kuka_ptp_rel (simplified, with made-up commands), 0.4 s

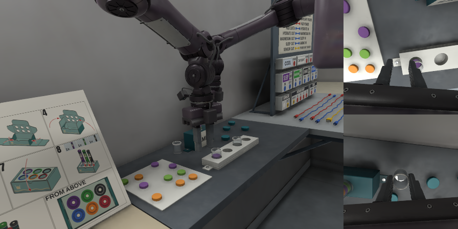R joints 89 29 -109 80 -66 -2 130, 563 -149 72, 11 3 -99, 21 -98 0, 29. L joints 90 27 -112 105 -69 -6 154, 411 83 64, 0 0 -100, -23 -97 0, 31. Torso joints 781. Base. Camera -10 601 324, 71 -67 -23, -70 -71 -9

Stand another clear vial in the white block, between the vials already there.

R: PTP_REL {A1 1.53, A2 0.85, A3 2.99, A4 17.15, A5 -5.01, A6 -4.57, A7 13.60}
R: GRIP(25.4)
L: PTP_REL {A1 2.57, A2 8.87, A3 -3.83, A4 -4.28, A5 2.93, A6 3.21, A7 -13.09}
SET_torso({t1 3.1})
